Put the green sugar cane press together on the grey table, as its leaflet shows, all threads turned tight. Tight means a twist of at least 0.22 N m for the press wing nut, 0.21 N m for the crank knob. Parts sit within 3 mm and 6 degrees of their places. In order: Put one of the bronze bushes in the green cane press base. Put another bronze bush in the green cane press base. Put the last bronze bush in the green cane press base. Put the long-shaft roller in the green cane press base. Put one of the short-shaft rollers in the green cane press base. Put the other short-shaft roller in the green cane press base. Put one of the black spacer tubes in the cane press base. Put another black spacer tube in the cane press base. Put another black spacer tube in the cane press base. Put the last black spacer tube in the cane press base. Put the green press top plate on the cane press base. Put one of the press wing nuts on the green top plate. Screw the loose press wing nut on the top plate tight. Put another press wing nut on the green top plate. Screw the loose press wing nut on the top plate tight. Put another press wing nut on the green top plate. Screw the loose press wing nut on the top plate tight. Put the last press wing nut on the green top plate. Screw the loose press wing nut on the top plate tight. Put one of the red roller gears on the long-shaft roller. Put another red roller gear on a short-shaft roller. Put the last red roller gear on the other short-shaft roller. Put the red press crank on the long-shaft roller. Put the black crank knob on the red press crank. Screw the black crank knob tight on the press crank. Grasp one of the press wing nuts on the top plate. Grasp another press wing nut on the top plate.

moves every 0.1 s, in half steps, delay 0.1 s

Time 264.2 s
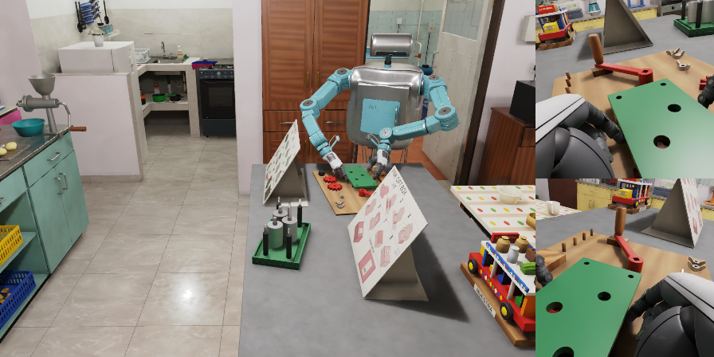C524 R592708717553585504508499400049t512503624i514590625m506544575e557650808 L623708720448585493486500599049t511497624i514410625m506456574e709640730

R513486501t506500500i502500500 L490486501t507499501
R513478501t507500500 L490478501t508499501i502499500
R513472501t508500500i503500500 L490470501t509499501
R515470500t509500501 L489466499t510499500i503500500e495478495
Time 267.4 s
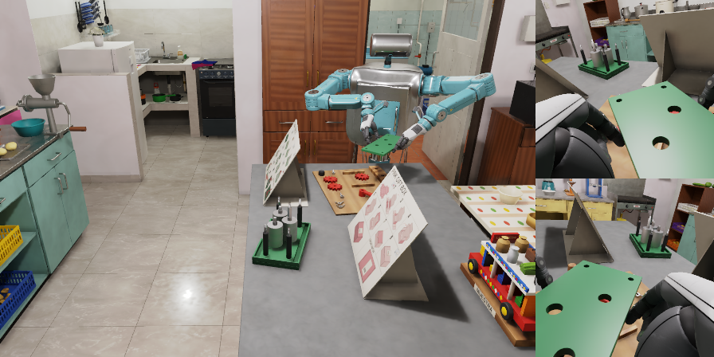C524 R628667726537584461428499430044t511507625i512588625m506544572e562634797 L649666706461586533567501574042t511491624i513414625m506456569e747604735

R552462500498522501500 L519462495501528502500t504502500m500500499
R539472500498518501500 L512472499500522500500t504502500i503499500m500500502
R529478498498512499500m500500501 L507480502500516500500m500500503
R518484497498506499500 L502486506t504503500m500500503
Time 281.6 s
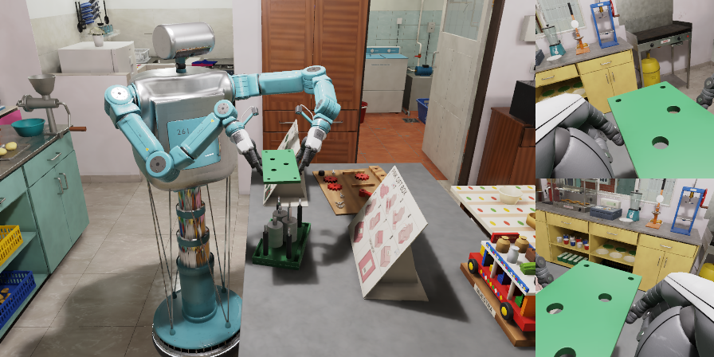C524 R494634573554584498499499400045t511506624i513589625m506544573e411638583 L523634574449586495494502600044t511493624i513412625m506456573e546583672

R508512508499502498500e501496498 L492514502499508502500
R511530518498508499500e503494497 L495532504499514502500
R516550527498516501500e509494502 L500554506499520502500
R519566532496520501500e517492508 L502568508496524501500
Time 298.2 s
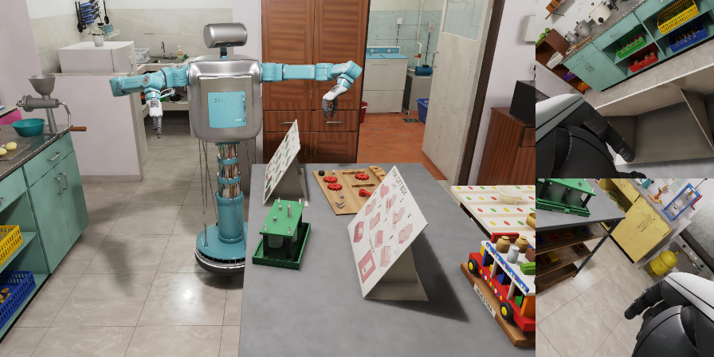C524 R382644697500600500517500401055t515499625i515594625m506544574e323610769 L572635731500600500585500552007t515469625i515438625m506456574e575601806

Re502528491 Le500526494
Re501528489 Le500528492
R500498500e503530489 Le500528492
Re503528489 Le500524492
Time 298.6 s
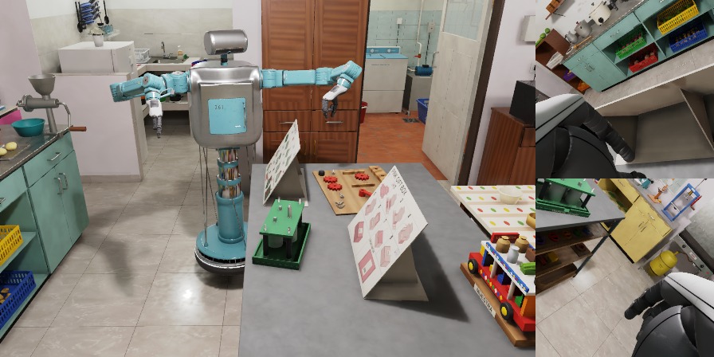C524 R382643697500600499517500401055t515499625i515594625m506544574e323616767 L572635731500600500585500552007t515469625i515438625m506456574e575607805

Re503526489 Le500522492
Re503526489 Le499524490
Re503524489 Le499524490
Re505524486 Le499522490
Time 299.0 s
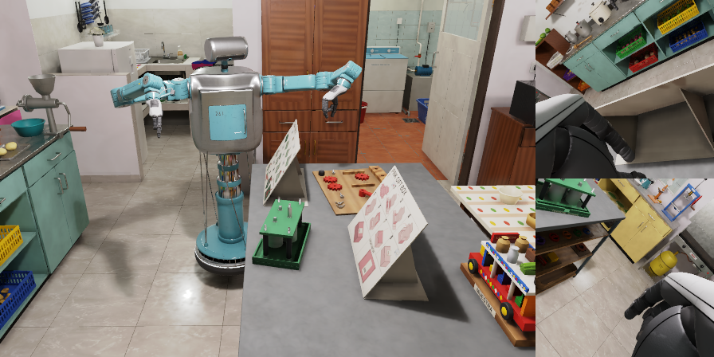C524 R382643698500600500517500401055t515499625i515594625m506544574e324622764 L572635731500600500585500552007t515469625i515438625m506456574e575612803

Re504528484 Le499524488
Re505530482 Le498528486
Re507532481 Le498528484
R500500500e507528481 Le498524486
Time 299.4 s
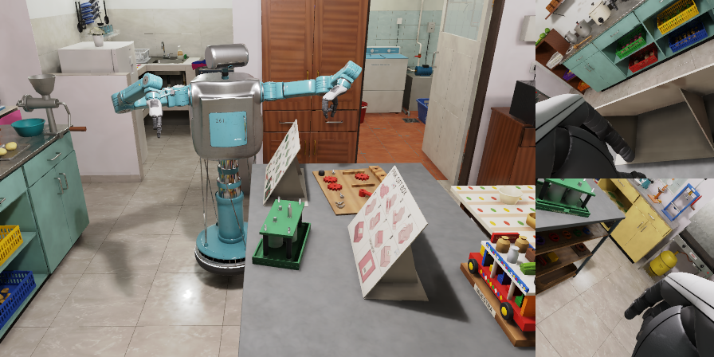C524 R382643697500600500517500401055t515499625i515594625m506544574e325628761 L572635731500600500585500552007t515469625i515438625m506456574e575618800

Re508526483 Le496522485
Re507526481 Le498524484
Re507526481 Le498522484
R502502499e508524483 L500502500e496520487
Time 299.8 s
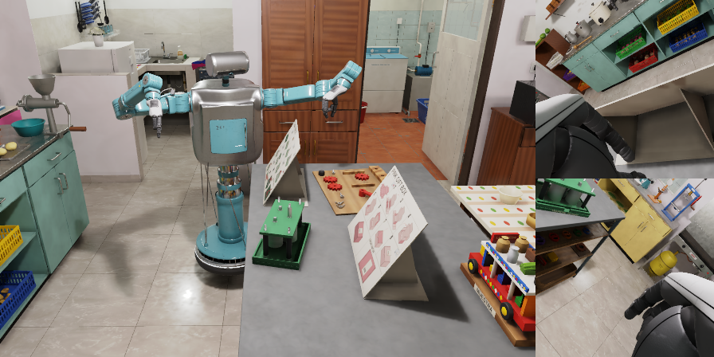C524 R382643697500600500517500401055t515499625i515594625m506544574e327634757 L572635731500600500585500552007t515469625i515438625m506456574e574623797

Re508522483 Le496518487
R500502500e506518486 Le497516488
Re505514488 Le497512490
Re504510493 L500502500e498508492
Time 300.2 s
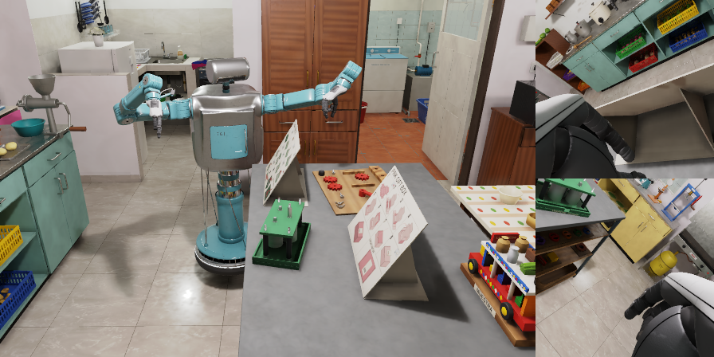C524 R382644697500600500517500401055t515499625i515594625m506544574e328638754 L572635731500600500585500552007t515469625i515438625m506456574e574627794

R500502500e503508495 Le498506494
Re499506498
hold
hold
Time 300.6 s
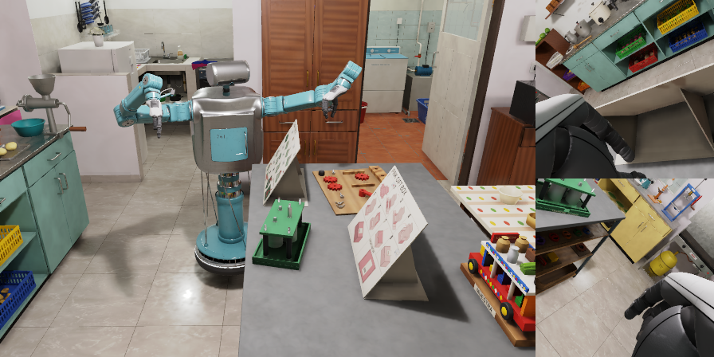C524 R382643697500600499517499401055t515499625i515594625m506544574e329640752 L572636731500600500585500552007t515469625i515438625m506456574e573628793

hold
hold
L502520499500504500500
L506540500500510500500
L511564501500516500500
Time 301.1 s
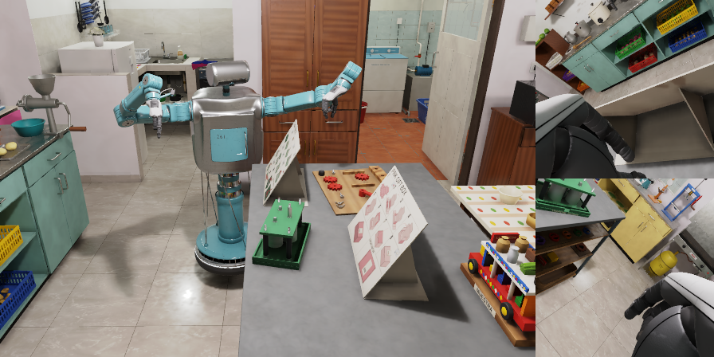C524 R382644697500600500517500401055t515499625i515594625m506544574e329640752 L572637731500600500586500551007t515469625i515438625m506456574e574629793

L513582501500520500500
L517600502500524500500
L517612502500528500500
L517618502500528500500e507540504
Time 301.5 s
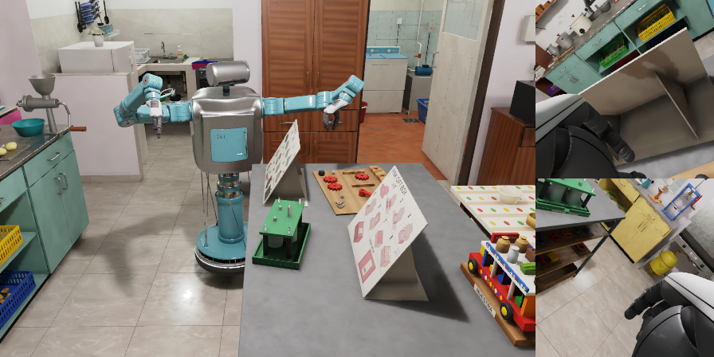C524 R382644697500600500517500401055t515499625i515594625m506544574e329640752 L575654731500600500593500538007t515469625i515438625m506456574e576637795

L517618502500528500500e504534499
L519616503500528500500e500532492
L519612501500528500500
L515596500500524500500
